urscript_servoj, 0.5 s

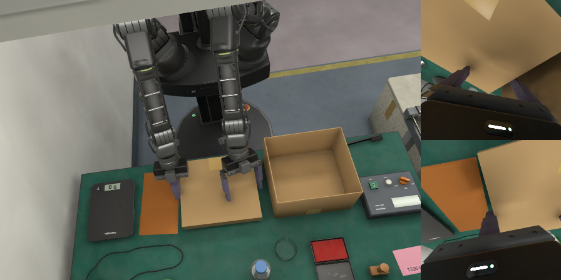R joints -32 41 -35 118 -14 3 19, 564 -175 854, 42 -1 -91, 1 100 -1, 0. L joints -53 53 -42 112 18 4 29, 586 57 868, 50 1 -87, -32 93 -18, 110. Torso joints 589. Camera 1010 29 1969, -50 -5 -86, 9 99 -12
servoj([-0.5575, 0.7183, -0.6035, 2.0542, -0.2523, 0.0568, 0.3397]) # right
rq_move(255) # right
servoj([-0.9215, 0.9319, -0.7281, 1.9535, 0.3130, 0.0696, 0.5007]) # left
rq_move(0) # left
set_torso([0.589])

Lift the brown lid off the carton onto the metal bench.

servoj([-0.4987, 0.7817, -0.5680, 2.0439, -0.2520, -0.0152, 0.3334]) # right
servoj([-0.8257, 0.9547, -0.6535, 1.9561, 0.3047, -0.0121, 0.4840]) # left
